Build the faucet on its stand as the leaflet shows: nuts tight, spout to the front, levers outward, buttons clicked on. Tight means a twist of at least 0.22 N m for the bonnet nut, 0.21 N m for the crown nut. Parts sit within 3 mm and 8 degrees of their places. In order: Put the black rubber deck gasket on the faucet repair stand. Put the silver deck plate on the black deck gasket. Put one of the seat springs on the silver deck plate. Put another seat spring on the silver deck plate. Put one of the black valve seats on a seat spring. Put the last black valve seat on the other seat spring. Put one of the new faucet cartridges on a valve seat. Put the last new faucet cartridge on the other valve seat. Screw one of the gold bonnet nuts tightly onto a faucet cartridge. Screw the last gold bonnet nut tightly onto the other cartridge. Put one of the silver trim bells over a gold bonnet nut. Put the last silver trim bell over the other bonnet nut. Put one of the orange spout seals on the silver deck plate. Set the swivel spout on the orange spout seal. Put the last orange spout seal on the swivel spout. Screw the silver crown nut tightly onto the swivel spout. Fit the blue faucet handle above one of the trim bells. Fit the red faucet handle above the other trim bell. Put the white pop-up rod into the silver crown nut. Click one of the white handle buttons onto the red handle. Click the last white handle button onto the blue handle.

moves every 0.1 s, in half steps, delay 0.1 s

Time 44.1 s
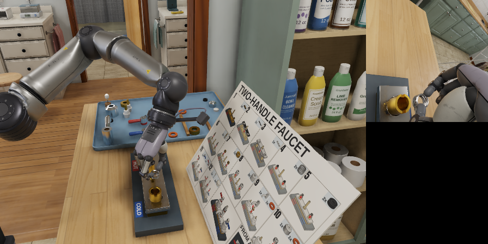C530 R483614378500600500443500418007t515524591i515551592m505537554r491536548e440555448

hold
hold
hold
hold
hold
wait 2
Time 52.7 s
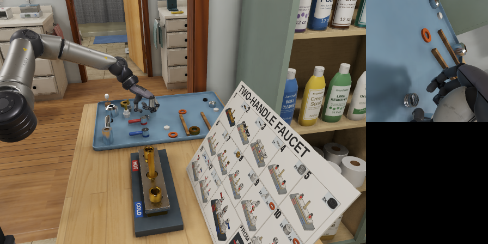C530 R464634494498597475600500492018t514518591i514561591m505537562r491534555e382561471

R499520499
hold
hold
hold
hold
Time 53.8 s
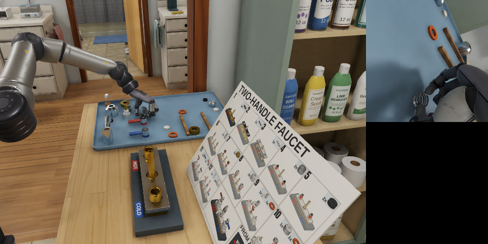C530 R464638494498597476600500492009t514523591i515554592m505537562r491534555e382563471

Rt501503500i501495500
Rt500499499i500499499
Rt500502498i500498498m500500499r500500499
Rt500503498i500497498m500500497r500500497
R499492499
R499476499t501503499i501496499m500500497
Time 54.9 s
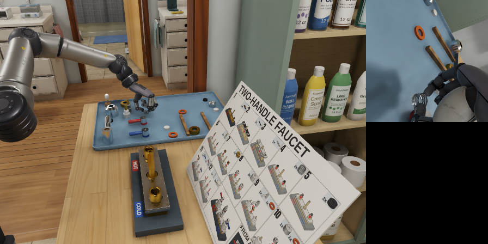C530 R465628490496597476599500483007t515525591i515551591m505537556r491534551e382557469

R518462356500578500500
R518466351500584500500e528494501
R519468348500584500500
R519470348500586500500
R519470348499586501500
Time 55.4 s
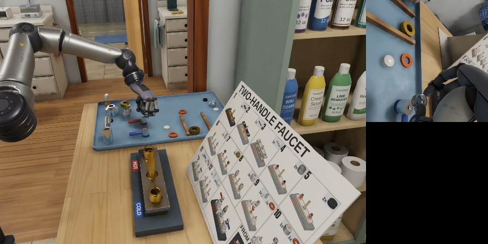C530 R469621463485597482577500436007t514525591i515551591m505537555r491535549e387555468

R519470348499586501500
R517470346497584500500
R516470348499584499500
R515472353499582499500
R512486373500570500500
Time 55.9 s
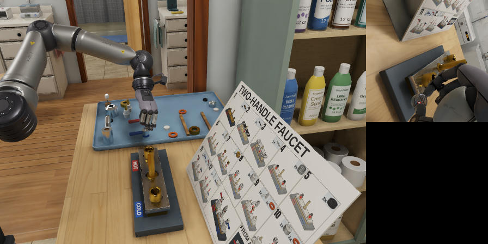C530 R472615435477597493531500405007t514525591i515551591m505537555r491535549e403553467

R509512406500552500500
R506526441500532500500
R501524472
hold
hold
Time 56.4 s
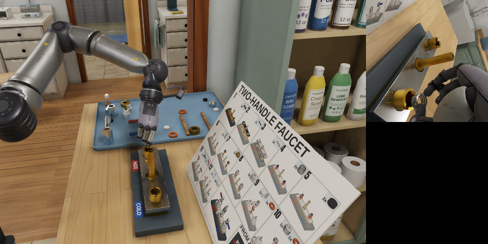C530 R474618420476597500503501400007t514525591i515551591m505537555r491535549e413554465

R497500497
hold
hold
R499498499500500494500
R499498499503500489500
R496496498504500483500
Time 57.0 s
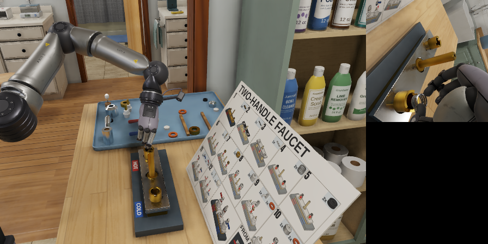C530 R474618420478598500502501400007t514525591i515551591m505537555r491535549e413554465

R494496497505500479500
R494496497507500478500
R497496497507500478500
R497496497507500480500
R497498497505500482500
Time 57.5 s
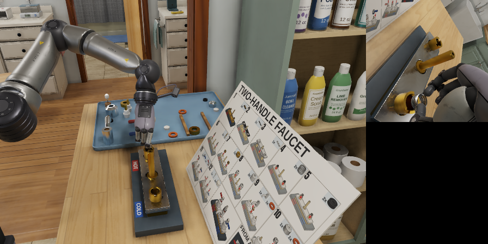C530 R474618420493600505503505400007t514525591i515551591m505537555r491535549e408553466

R496498498
hold
hold
hold
hold
hold
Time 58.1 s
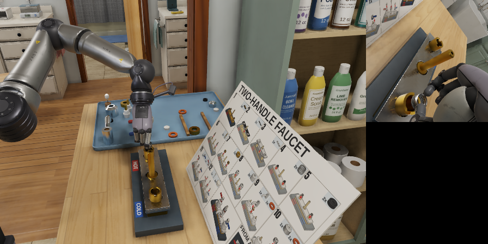C530 R474618419497600506503506400007t514525591i515551591m505537555r491535549e405552466

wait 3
R499500501500500497500
R497504503500500494500
R497508503
R497510500499500496500
R497508500
hold
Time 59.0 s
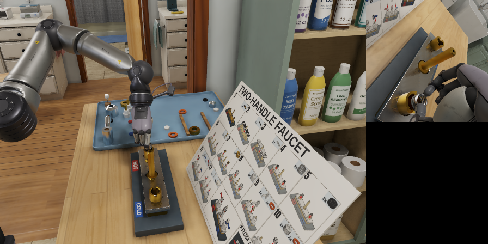C530 R474619420499600505503505400007t514525591i515551591m505537555r491535549e405553467

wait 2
R499498499
hold
R500502497
R499504499
R499506499
R499506499
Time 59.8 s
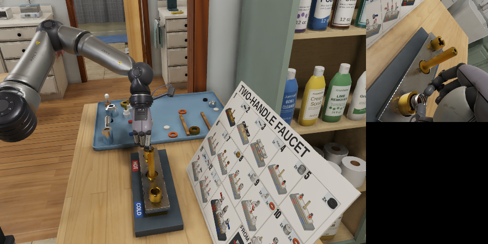C530 R474620420499600505503505400007t514525591i515551591m505537555r491535549e405553467

hold
hold
hold
Rt501505498i500496499m500501499r500501499
hold
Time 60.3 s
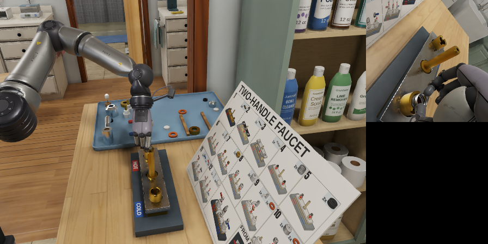C530 R475621420500600505503505400007t514525591i515551591m505537555r491535549e405553467

hold
Rt500502499i500498499
Rt499500500i501500499m500499501r500499501
R497498500501502499500t499498500i500502499
Rt500496501i500503500
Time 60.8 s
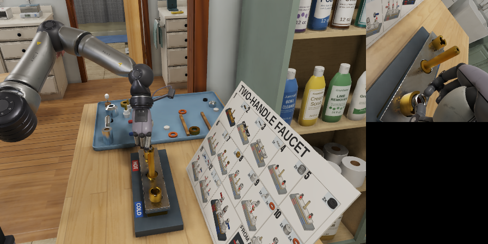C530 R475621420500600505503505400007t514525591i515552592m505537554r491535549e405553467

R497486500t500494501i499507500m500500501r500500501
R497476500500498500500t500496500i499507500m500500504r500499503
R499476499m500500505r500499504
Rm500500505r500499504
R499492499m500500504r500500503
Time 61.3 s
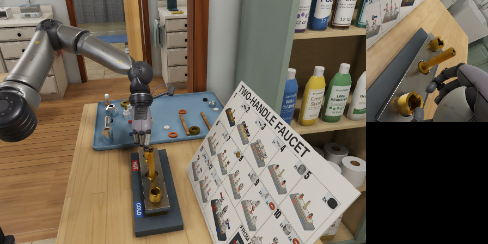C530 R474618420500600506503506400016t514519591i514560591m505537559r492534552e404552466

Rr500500502
Rr500500502
hold
B501500501
B508499501
B522499501
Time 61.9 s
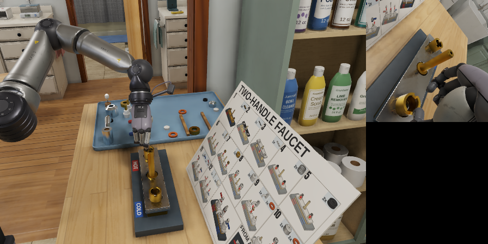C530 R474617420500600506504506400017t514519591i514560591m505537562r492534556e404552467

B539498501
R497500511 B552498502
B559497503
B560497503
B556497502
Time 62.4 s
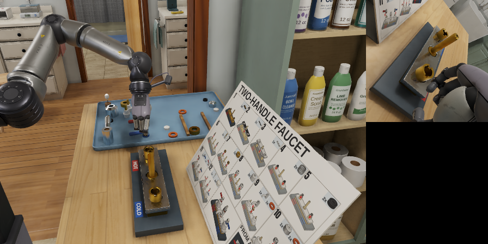C530 R471617444500600505504505400017t514519591i514560591m505537562r492534556e400552493

B547498502
B534499502
B518500501
hold
hold
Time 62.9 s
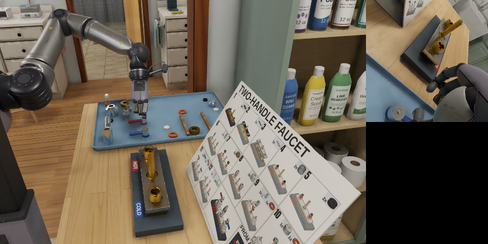C530 R468618463500600505505505400017t514519591i514560591m505537562r492534556e397552508

hold
hold
hold
hold
hold
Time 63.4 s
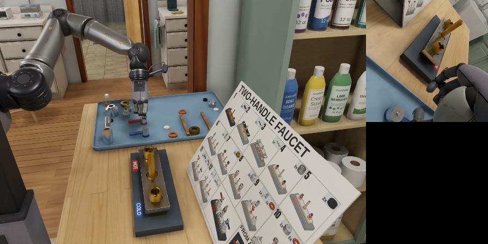C530 R468617462500600505505505400017t514519591i514560591m505537562r492534556e397552508

R484488509500510500500t500499500i500501500
R465480524500522500500
R435484548497542500500
R410498568496560501500
R390512584496576501500
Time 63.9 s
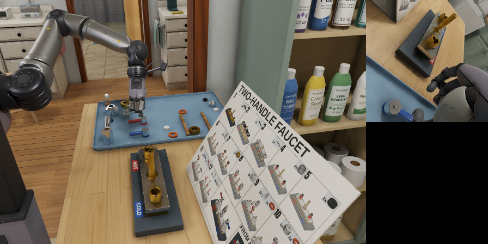C530 R461616467501600505488505401018t514518591i514561591m505537562r492534556e391555510

R380522591494584503500
R375524595494588503500
R374530593496586504500
R387548584497578506500
R406570569498564504500
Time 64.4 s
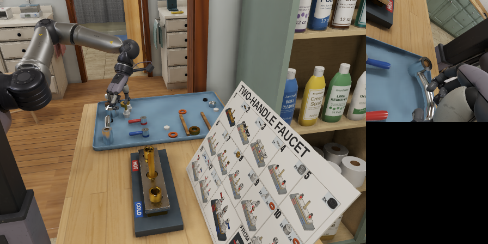C530 R441620483502600501442502418018t514518591i514561591m505537562r492534556e378563513

R437578547498544504500
R462574527500526503500e494542511
R481552509
R491530502
hold
